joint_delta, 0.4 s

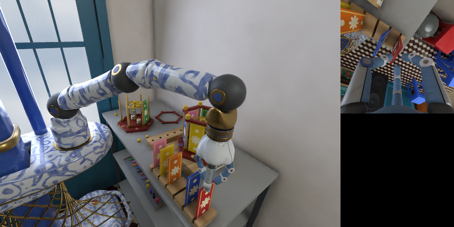R joints 47 61 -52 42 43 91 11, 331 -556 180, 0 0 -100, 1 -100 0, 25, tips 0 -21 147, 18 10 147, -18 10 146. Torso joints 478. Base. Camera 55 -745 542, 52 72 -46, 81 -58 2

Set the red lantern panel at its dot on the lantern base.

R492500501519500484497499t500500500i500500500m500500500 B500500500
